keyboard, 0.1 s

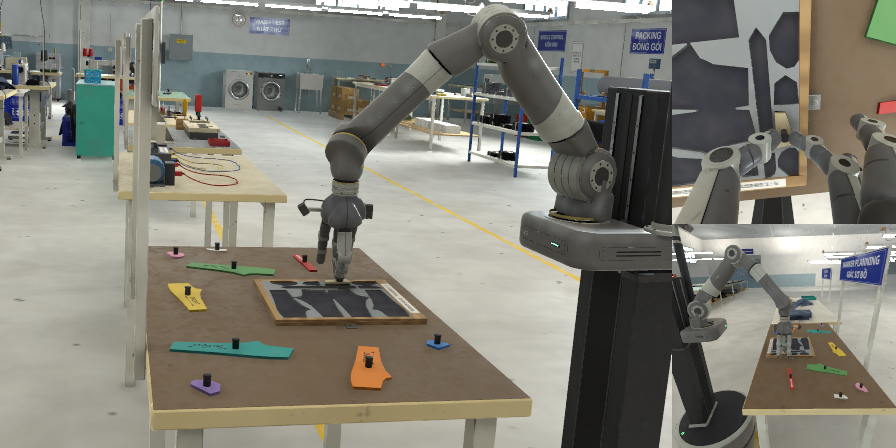R 36 476 1983, -1 100 7, -14 -7 99, 9, tips 0 -16 176, 30 95 176, 0 16 178, -30 95 176. Base. Camera 524, 1 19 98, 100 -6 0

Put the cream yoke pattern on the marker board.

> f2 x9
